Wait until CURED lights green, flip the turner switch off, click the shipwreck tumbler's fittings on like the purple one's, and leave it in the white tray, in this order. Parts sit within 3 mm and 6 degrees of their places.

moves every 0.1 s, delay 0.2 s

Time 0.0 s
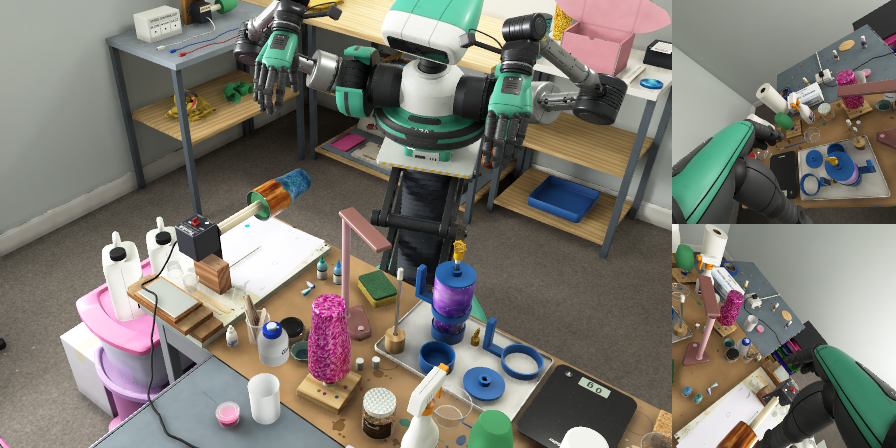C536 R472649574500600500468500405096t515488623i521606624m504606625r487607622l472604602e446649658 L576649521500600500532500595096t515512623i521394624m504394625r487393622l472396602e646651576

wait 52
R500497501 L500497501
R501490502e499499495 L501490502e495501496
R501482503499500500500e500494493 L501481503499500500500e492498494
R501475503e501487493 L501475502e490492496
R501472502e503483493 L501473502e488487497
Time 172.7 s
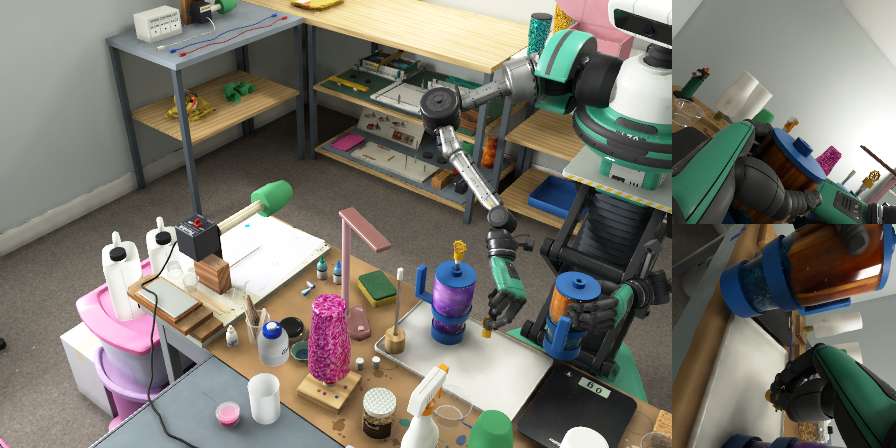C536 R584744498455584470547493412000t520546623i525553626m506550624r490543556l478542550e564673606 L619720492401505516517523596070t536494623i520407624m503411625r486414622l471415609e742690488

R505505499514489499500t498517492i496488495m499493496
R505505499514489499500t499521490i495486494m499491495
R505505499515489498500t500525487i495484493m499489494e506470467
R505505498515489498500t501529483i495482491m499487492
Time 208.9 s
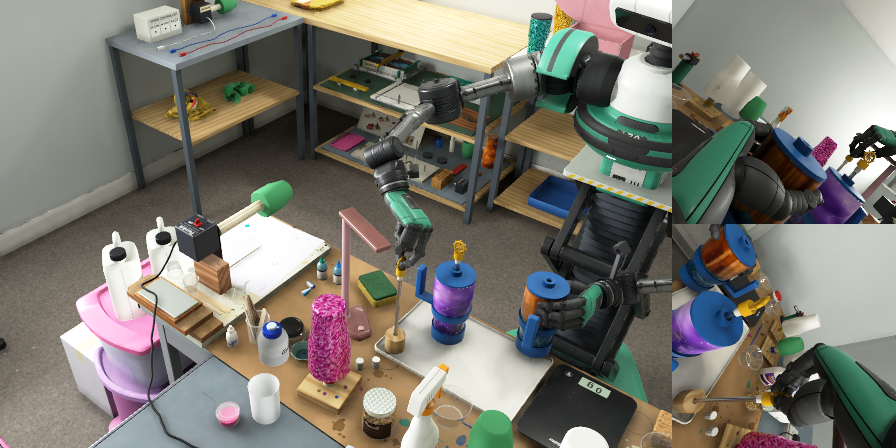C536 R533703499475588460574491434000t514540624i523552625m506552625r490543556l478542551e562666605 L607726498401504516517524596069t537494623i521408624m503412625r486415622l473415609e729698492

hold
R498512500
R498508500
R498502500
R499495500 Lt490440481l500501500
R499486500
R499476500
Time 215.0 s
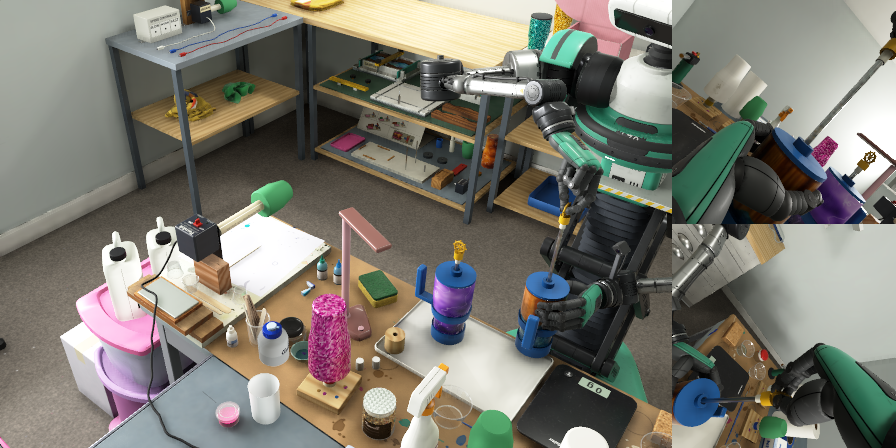C536 R609672498477589461574491434000t514540624i524552626m506552625r490543556l478542551e561650601 L607726498401504516517523596069t536494623i521408624m503412625r487414622l469416610e730698491

R500537500
R500534500
R500528500e500508505
R500522500
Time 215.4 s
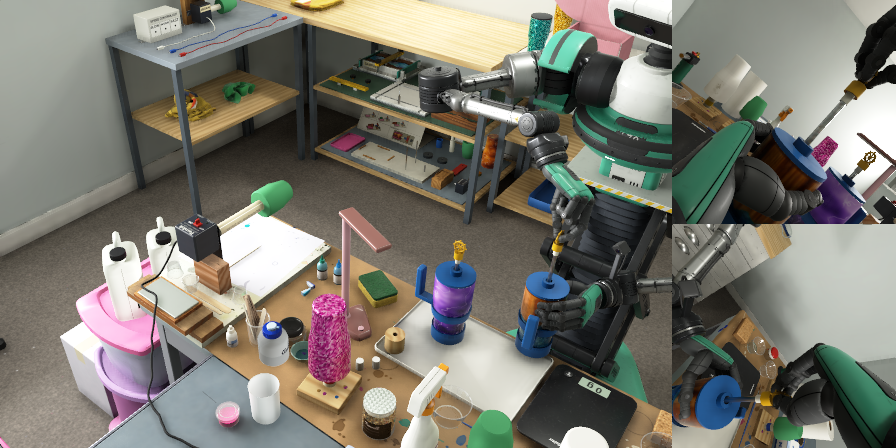C536 R609688498477589461574491434000t514540624i524552626m506552625r490543556l478542551e561657603 L607726498401504516517523596069t536494623i521408624m503412625r487414622l469416610e730698491

R500514500
R500509500
R499504500t504541475i494479489
hold
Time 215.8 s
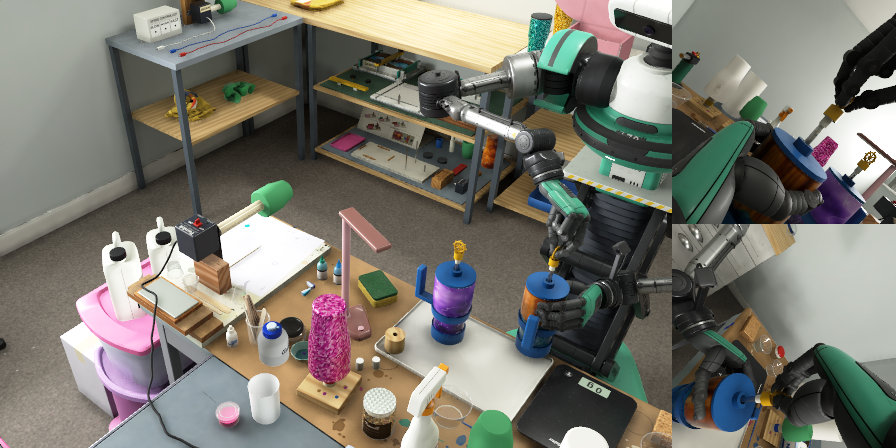C536 R610696498477589461574491434000t514540624i524552626m506552625r490543556l478542551e561660605 L607726498401504516517523596069t536494623i521408624m503412625r487414622l469416610e730698491

hold
R500500499
hold
R500501500
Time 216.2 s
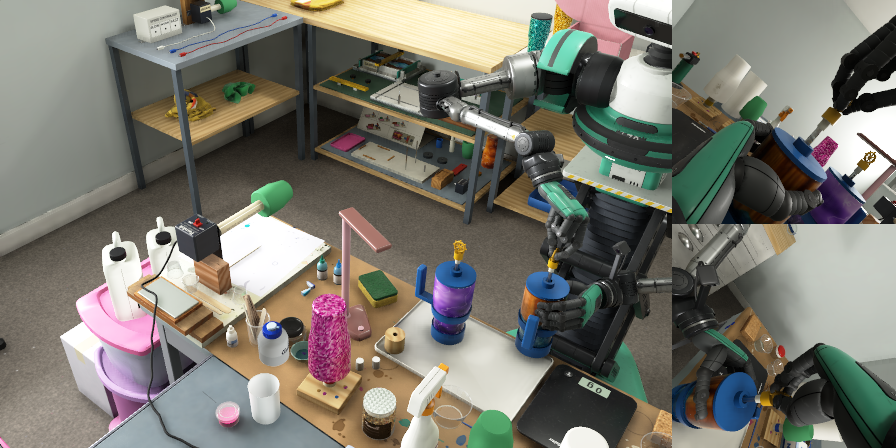C536 R609697498477589461574491434000t514539624i525552625m506552626r490543556l478542551e561661605 L607726498401504516517523596069t536494623i521408624m503412625r487414622l469416610e730698491

hold
R500502500
R501503500
R501503500
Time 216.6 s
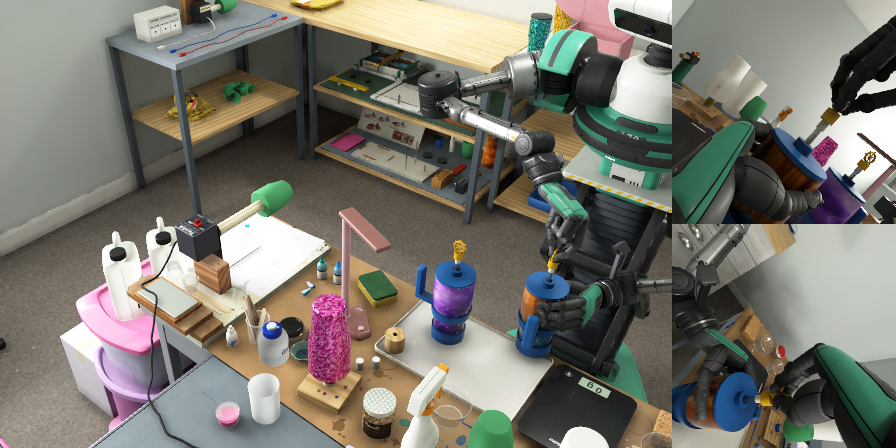C536 R609697498477589461574491434000t514539624i525552625m506552626r490543556l478542551e561661605 L607726498401504516517523596069t536494623i521408624m503412625r487414622l469416610e730698491

R500502500
R500502500
hold
hold
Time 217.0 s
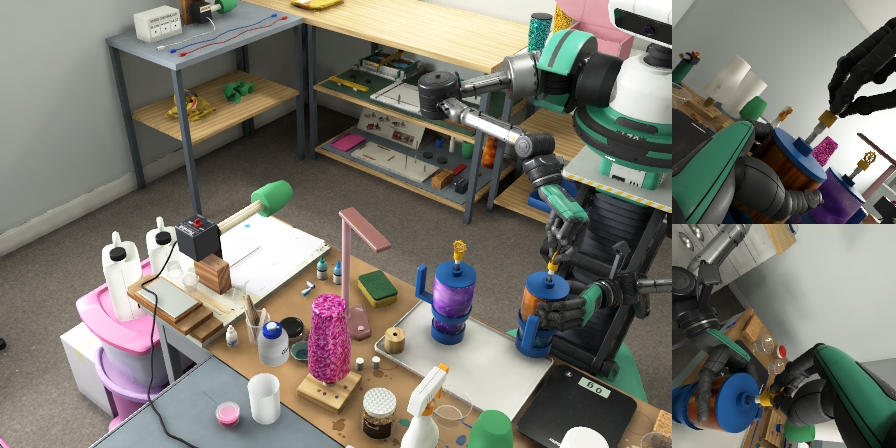C536 R610698498477589461574491434000t514539624i525552625m506552626r490543556l478542551e561661605 L607726498401504516517523596069t536494623i521408624m503412625r487414622l469416610e730698491

hold
Rt502523491i496489496m499488494
Rt499500500i500499500m500499500
Rt500499500i500501500m500501500
Rt500499500i500502500m500502500
Rt500499499i500503499m500502499
Rt500499499i500503499m500502499
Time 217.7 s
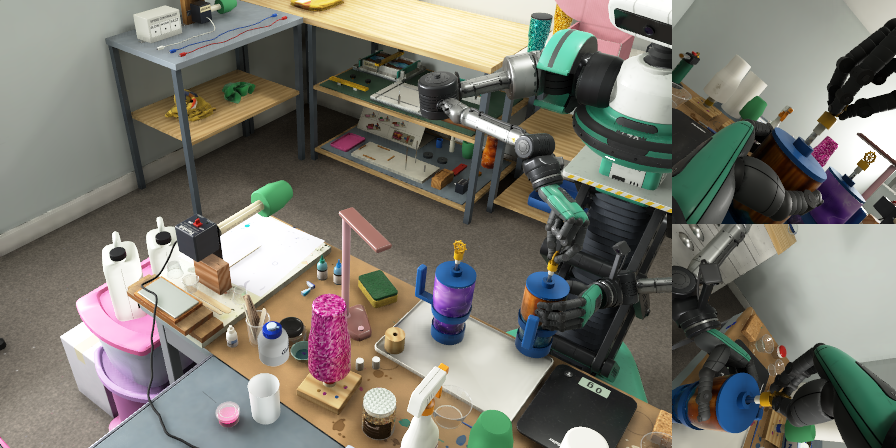C536 R610698498477589461574491434001t514537625i525552626m506553626r490543556l478542551e561661605 L607726498401504516517523596069t536494623i521408624m503412625r487414622l469416610e730698491

Rt500492499i500509499m500510499r500499504l500499503
Rt501487500i500514500m500514500
Rt501489500i499513500r500498507l501498506
Rl500499503
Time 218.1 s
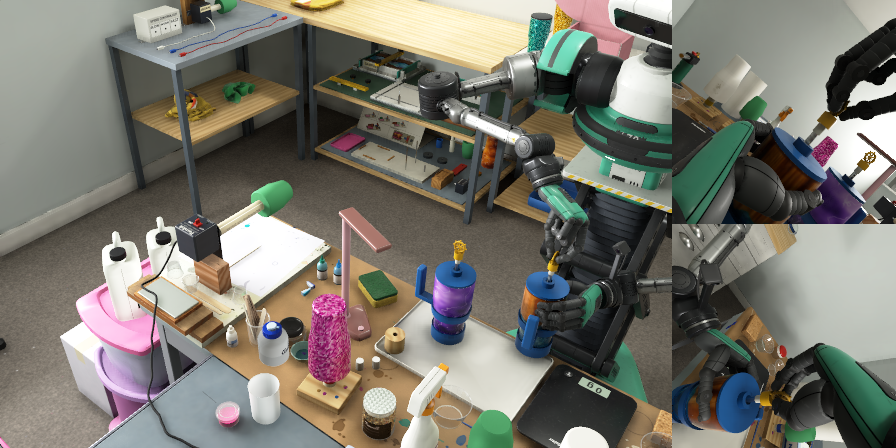C536 R610698498477589461574491434007t514535624i525557625m506557625r490543556l478541551e561661605 L607726498401504516517523596069t536494623i521408624m503412625r487414622l469416610e730698491

Ri499503501r500500503
Rr500500502l500500502
R500498499r500500502
R500493499
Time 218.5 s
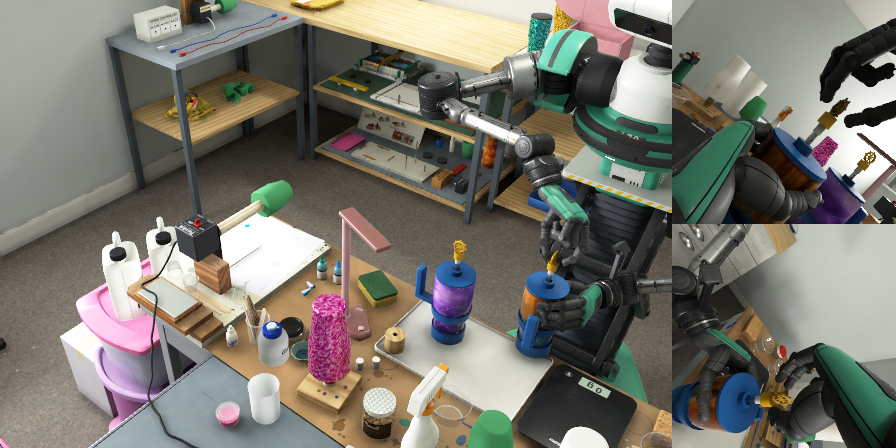C536 R610698498477589461574491434031t515524624i524570625m506569626r490541563l478540556e561661605 L607726498401504516517523596069t536494623i521408624m503412625r487414622l469416610e730698491

R499488500r500500502l501500502
R499485500r500499501
R500485500
R500486500
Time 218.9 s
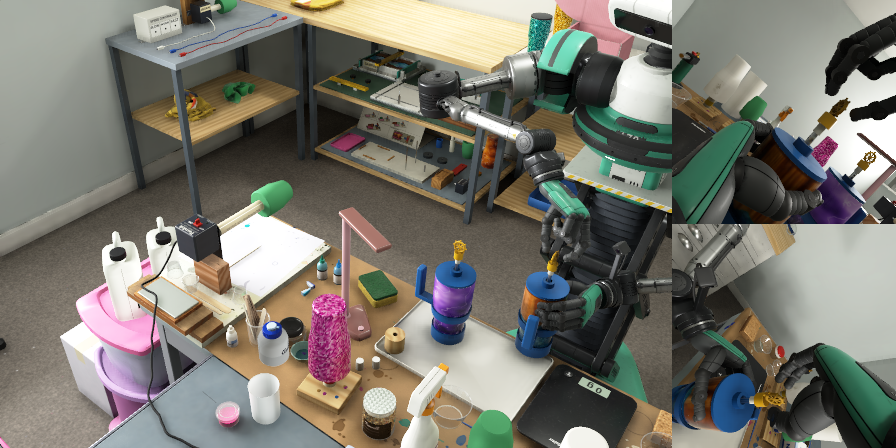C536 R610695498477589461574491434031t515524624i524570626m506569626r490541565l479539559e561660604 L607726498401504516517523596069t536494623i521408624m503412625r487414622l469416610e730698491

R500491500
R500496500
hold
hold
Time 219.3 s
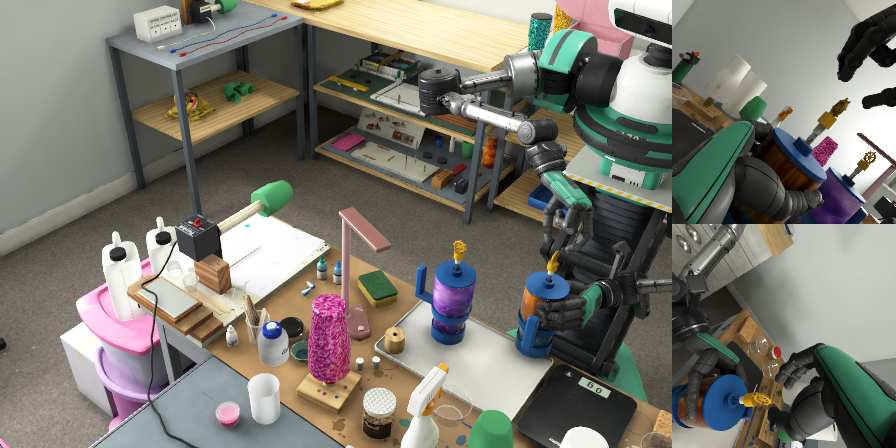C536 R610690498477589461574491434031t515524624i524570626m506569626r490540566l479540559e561658604 L607726498401504516517523596069t536494623i521408624m503412625r487414622l469416610e730698491

hold
R497494505t500495501i500506500m500506500
R493487512t500489501i500512500m500512500
R488481519t500484501i500516500m500516500 Lt489440481i501540495r500509499l501500500
R484480525t500482500i500517500m500518500
R478480531t500481500i500518500m500518500 L501501500
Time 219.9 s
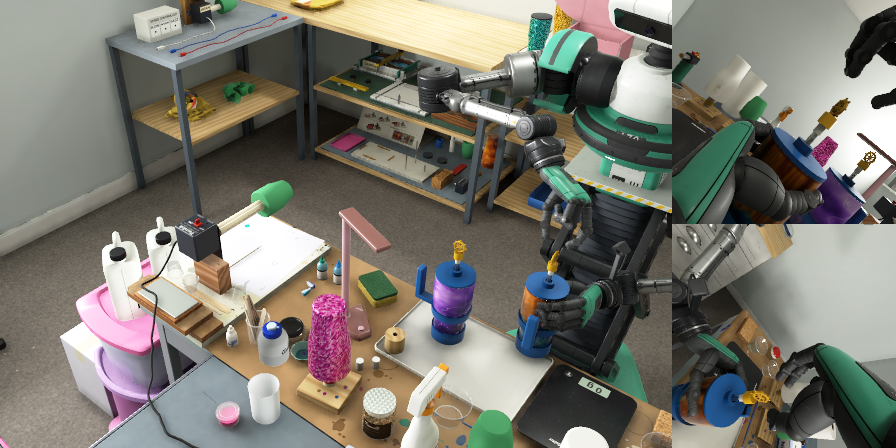C536 R609688500477589461574491434040t515519625i524575626m506575626r490540566l479540559e561657606 L607726498401504516517523596069t536494623i521408624m503412625r487414622l469416610e729698491

R474482535t500481499i500516500m500518500 L500499500
R470486537t500485498i500513499m500515500 L499496499
R467490536i500508498m500509499 L497493497
R468493534 L493491494t491439481i500539495l500502500
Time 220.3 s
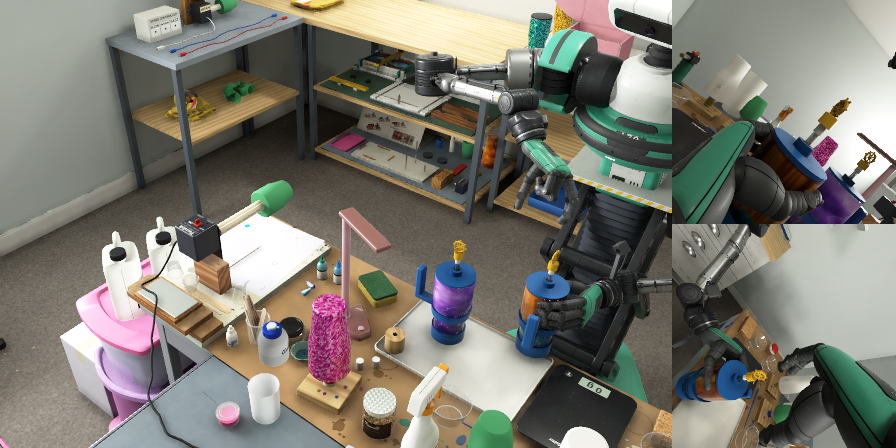C536 R600679513477589461574490434086t515496625i524598626m507597626r490540566l479540559e560654622 L607726498401505516517523596070t536494623i522408624m504412625r486414622l470415610e730698491

R471495530 L489491492
R477496524 L484493489
R483497518 L482496487t494438481r501509500l499500500e485498496
R491499510 L482499486
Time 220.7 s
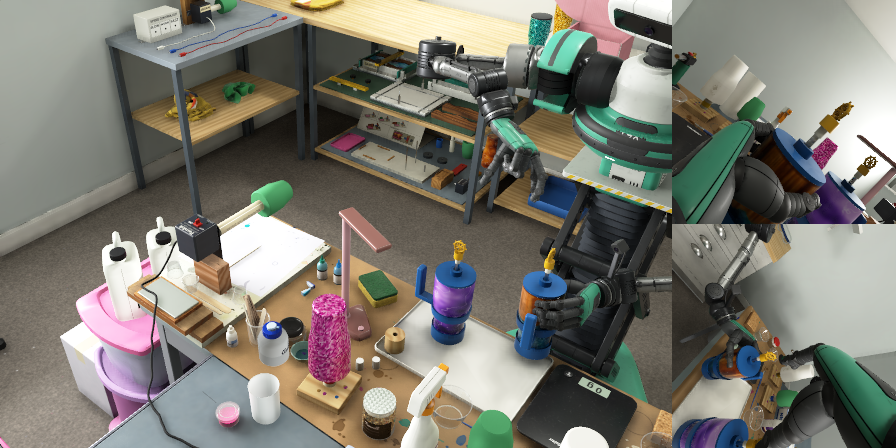C536 R586676528477589461574490434096t515488623i524602626m507606625r490540566l479540559e565651643 L603723495401505516517523596070t533495624i522408624m504412625r486414622l470415609e727697490

R497500503 L484501487
L488504491t496438481m501519496
L492505494
L496507498
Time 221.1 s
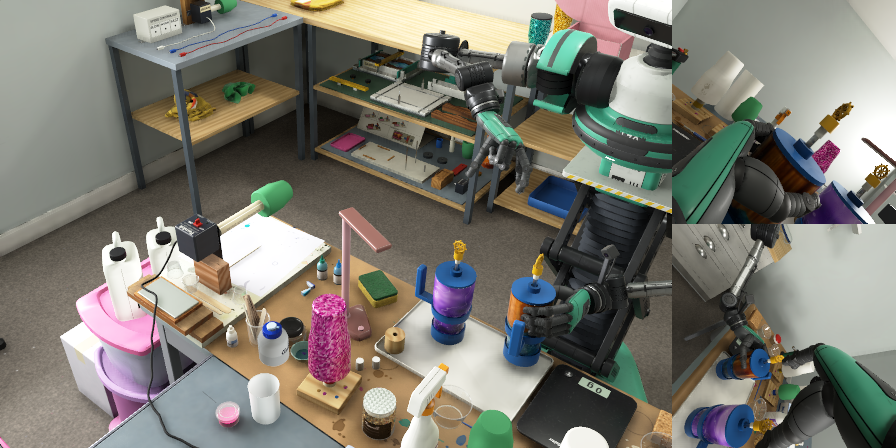C536 R582675532477589461574491434096t515488623i524602626m507606625r490540566l479540559e567650646 L596723491401505516517523596071t533495624i522408624m504412625r486414622l469414609e722697490

L499507499
L501507500
L501505500t497438481i499538495
L500504500
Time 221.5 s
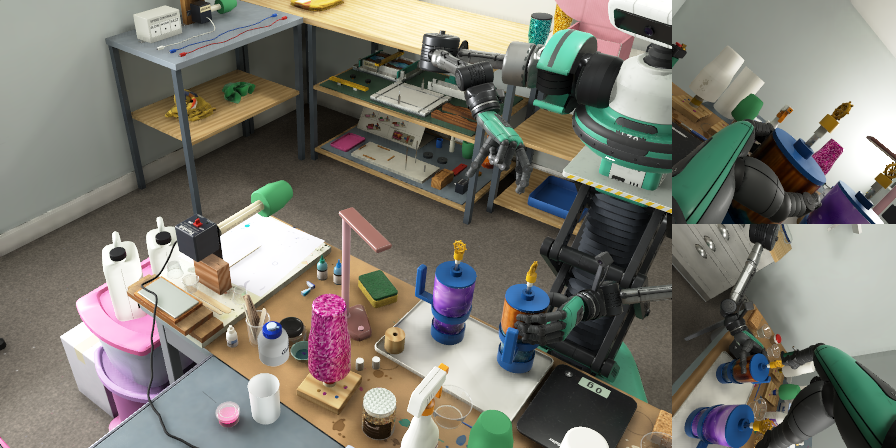C536 R582675532477589461574491434096t515488623i524602626m507606625r490540566l479540559e566650646 L594726489401505516517524596070t533495624i522408624m504412625r486414622l469414609e720698491

L500503501i499539495r500509499l504500500
hold
hold
Ll501502501
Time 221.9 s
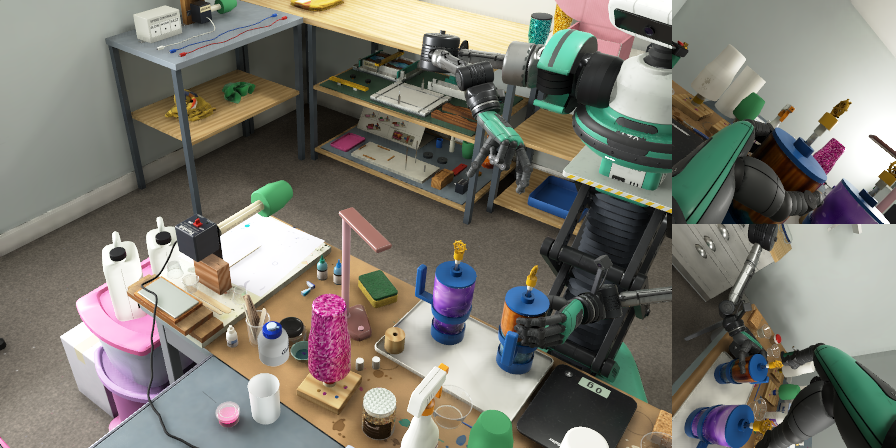C536 R582675532476589461574491434096t515488623i524602626m507606625r490540566l479540559e566650646 L594728489401504516517524596070t536495623i521408624m504412625r486415622l470415609e719699491

hold
L500499500
Ll497501500
hold
hold
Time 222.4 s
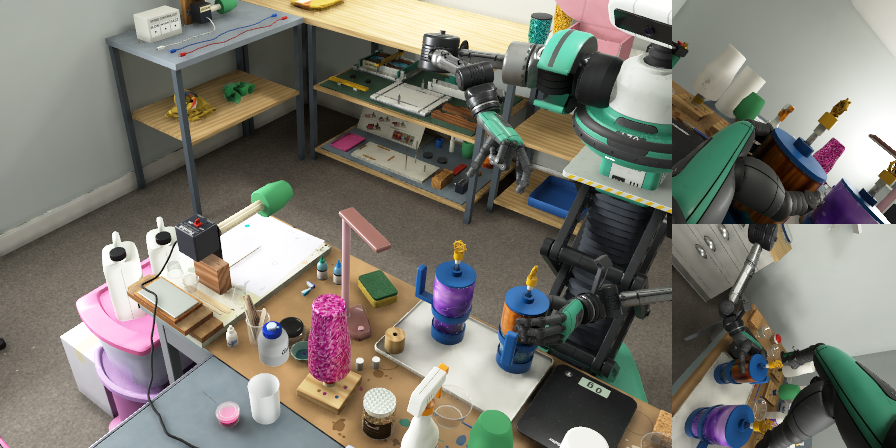C536 R582675532477589461574491434096t515488623i524602626m507606625r490540566l479540559e566650646 L594728489401505516517524596070t537495623i521408624m503412625r486415622l473416610e719699491

hold
Lr501508499l502501500
hold
Ll499501500
Lt496441483i500537496m501518497
Lt496470497i500518500m500509499r500504500l499500500
Lt500501500i500500501m500500501r500499500l501500500
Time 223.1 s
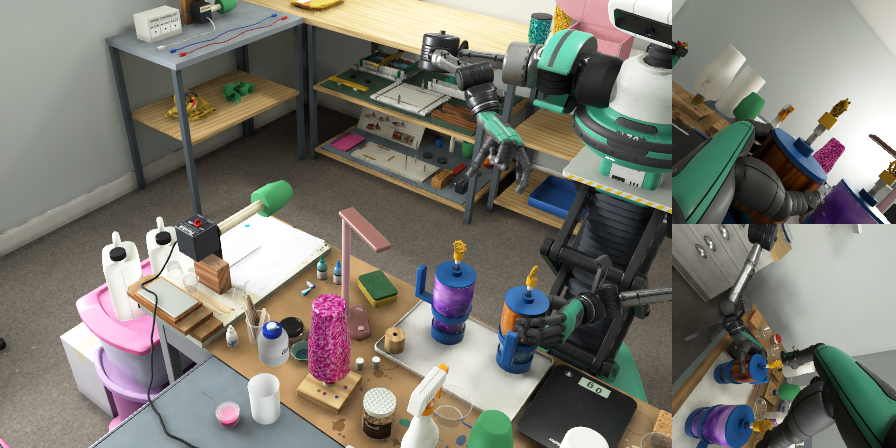C536 R582675532477589461574491434096t515488623i524602626m507606625r490540566l479540559e566650646 L594728489401505516517524596070t537495623i521408624m503412625r486415622l471416610e719699491

Li500499500m500499500l502498500
Lt500501500i501499500m500498500r500498500
Lt500501500i500499500m500498499r500498500l501497500
Lt500502500i500498500m500497500r500496500l500496500
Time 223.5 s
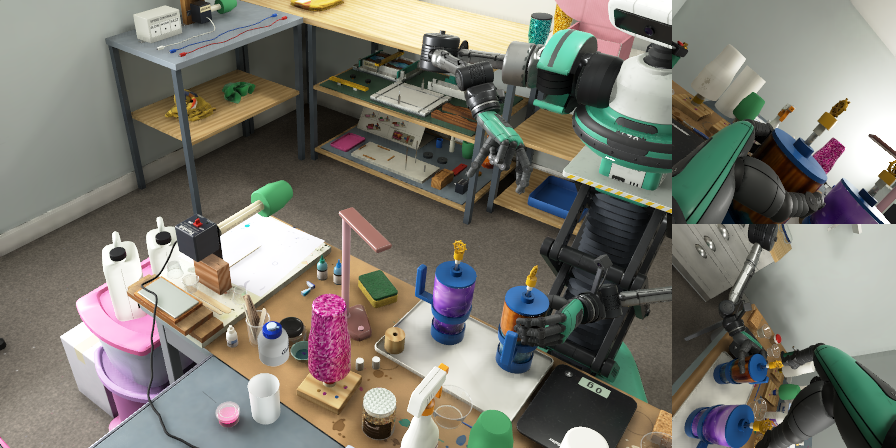C536 R582675532476589461574491434096t515488623i524602626m507606625r490540566l479540559e566650646 L594728489401505516517524596074t537498623i521406625m503411626r486414622l471416610e719699491

Lt493509501i500493501m501492500r501490500l500490497
Lt485512501i500491500m501487500r501486500l500487495
Lt484512500i500491499m501486500r501484499l501487494
Lt486507499i500494498
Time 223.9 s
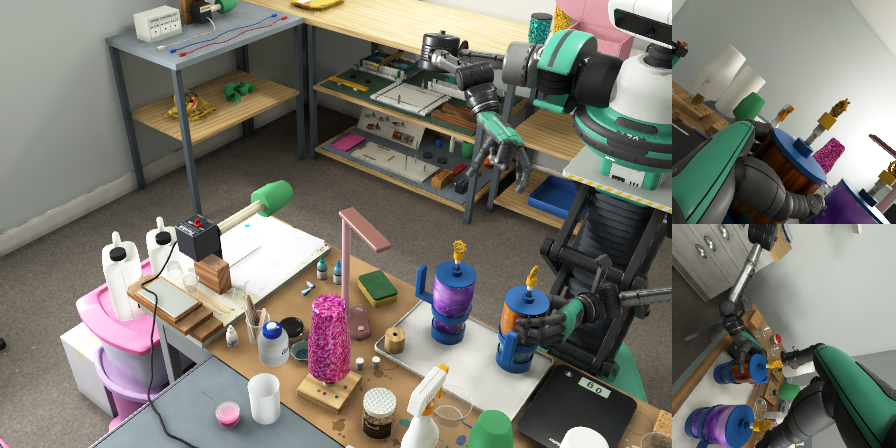C536 R582675532477589461574491434096t515488623i524602626m507606625r490540566l479540559e566650646 L594728489401505516517524596081t536501623i521402625m503407625r486409622l471410609e719699491

Lt492502499l500495497
Lt495500500i500499500r501498500
L502501500i500501501
L505502499i500502501
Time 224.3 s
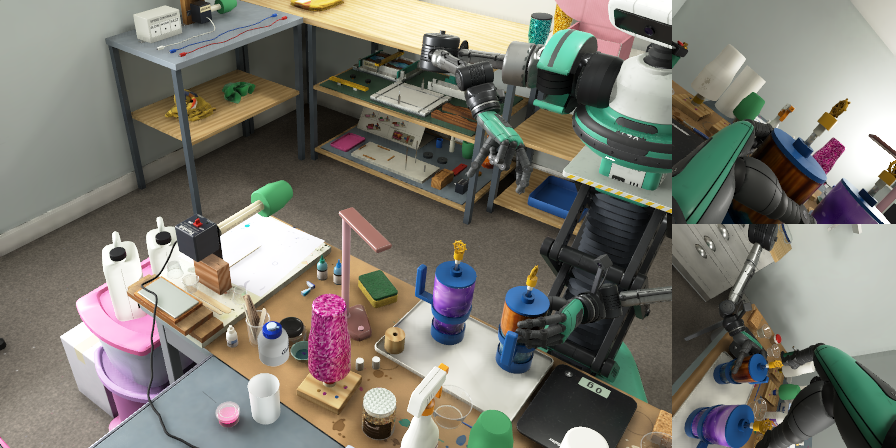C536 R582675532477589461574491434096t515488623i524602626m507606625r490540566l479540559e566650646 L594728489401505516517524596096t518513623i521393623m504394625r487394621l472397603e719699491

L509502498t499500500
L512501497
L516500496
L520500495
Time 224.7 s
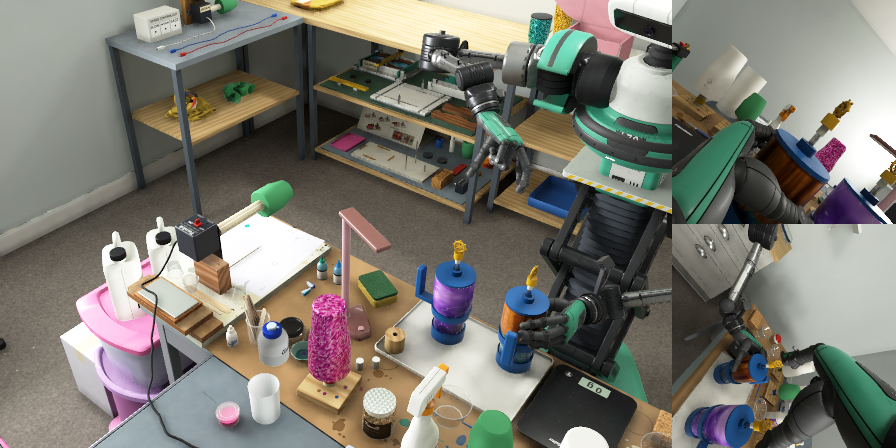C536 R582675532477589461574491434096t515488623i524602626m507606625r490540566l479540559e566650646 L596728488401505516517524596096t516512623i521394624m504394625r488393621l472398604e721699491

L525499495
L528497495
L530495495
L532492496e526484495
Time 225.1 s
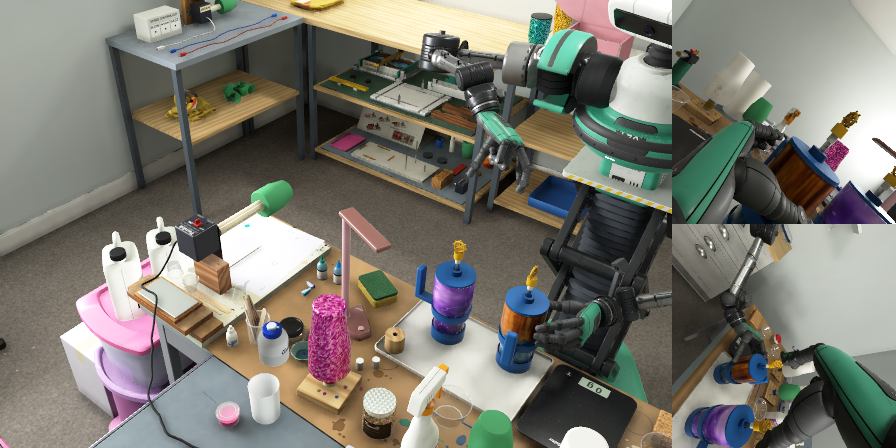C536 R582675532477589461574491434096t515488623i524602626m507606625r490540566l479540559e566650646 L604729486401505516517524596096t515513623i521394624m504394625r488393621l472398604e728697490

L533490496e526482495
L530489496
L525491497
L519492499
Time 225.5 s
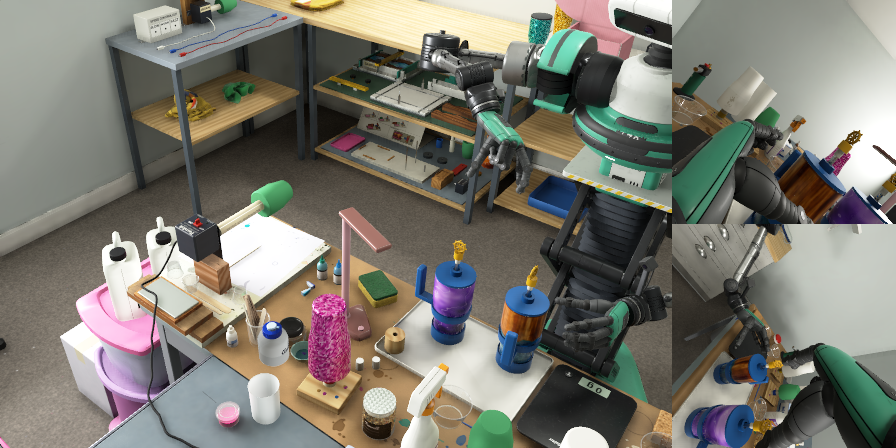C536 R582675532477589461574491434096t515488623i524602626m507606625r490540566l479540559e566650646 L617725485401505516517524596096t515513623i521394624m504394625r488393621l472398604e739690488

L512494499
L505497499
L501499500
hold
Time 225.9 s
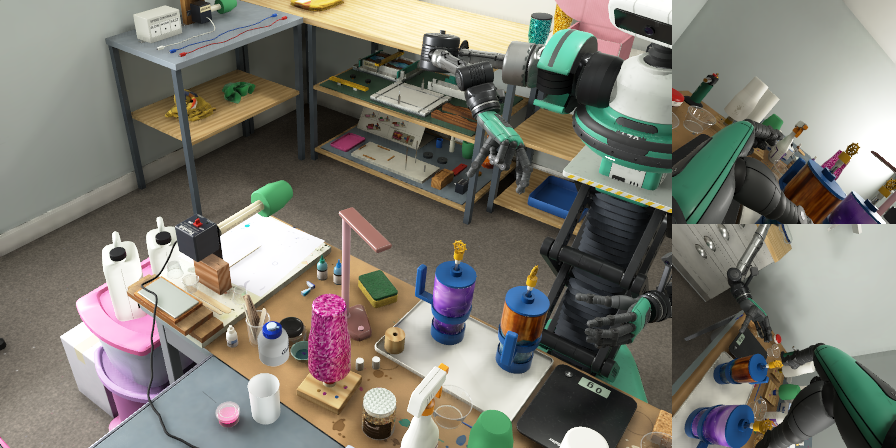C536 R582675532477589461574491434096t515488623i524602626m507606625r490540566l479540559e566650646 L626722484401505516517523596096t515513623i521394624m504394625r488393621l472398604e747685488

hold
hold
hold
hold
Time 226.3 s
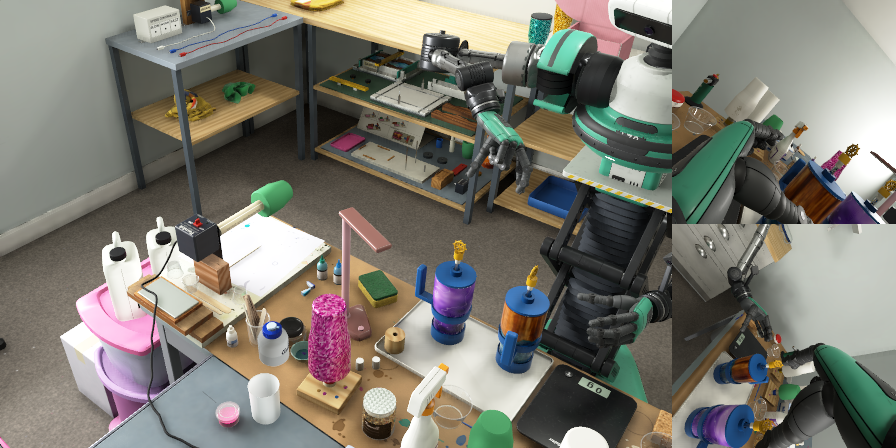C536 R582675532477589461574491434096t515488623i524602626m507606625r490540566l479540559e566650646 L626722484401505516517523596096t515513623i521394624m504394625r488393621l472398604e747685488

hold
hold
hold
hold
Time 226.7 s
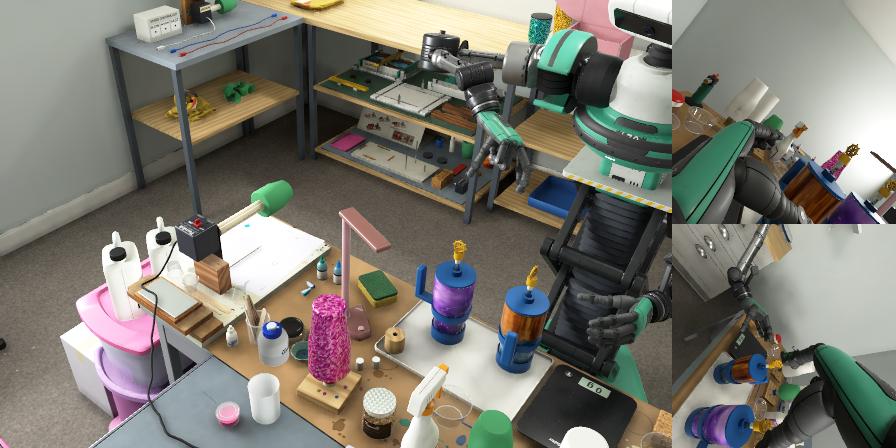C536 R582675532477589461574491434096t515488623i524602626m507606625r490540566l479540559e566650646 L626722484401505516517524596096t515513623i521394624m504394625r488393621l472398604e747685488

hold
hold
hold
hold
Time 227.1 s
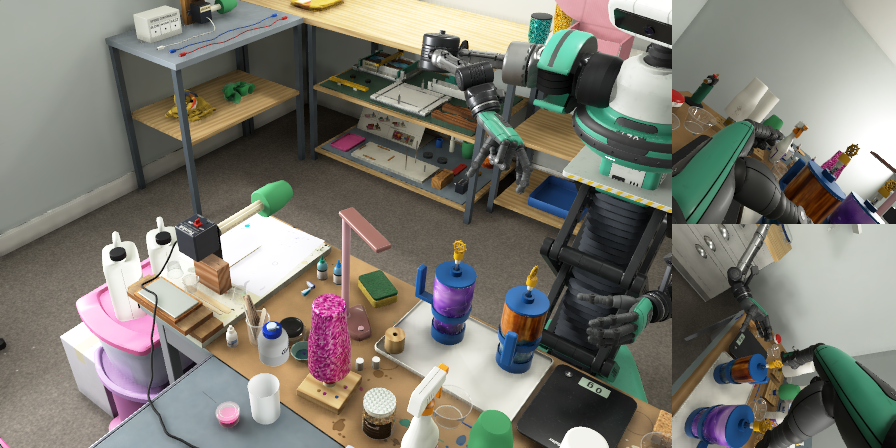C536 R582675532477589461574491434096t515488623i524602626m507606625r490540566l479540559e566650646 L626722484401505516517524596096t515513623i521394624m504394625r488393621l472398604e747685488

hold
hold
hold
hold
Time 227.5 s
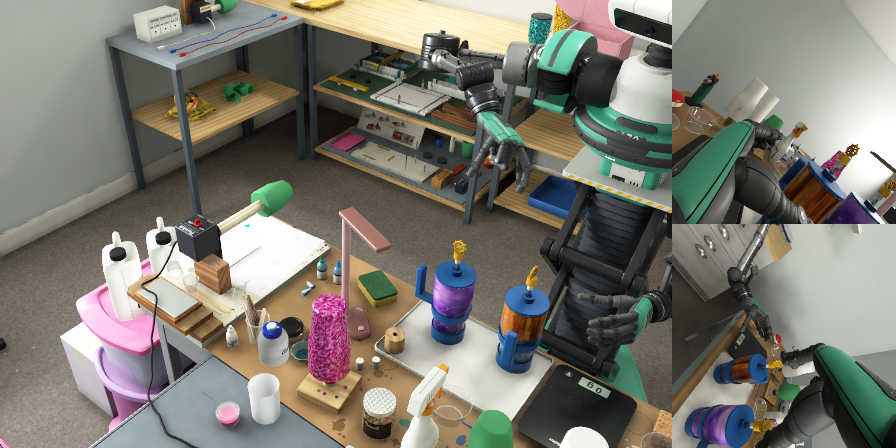C536 R582675532477589461574491434096t515488623i524602626m507606625r490540566l479540559e566650646 L626722484401505516517524596096t515513623i521394624m504394625r488393621l472398604e747685488

done
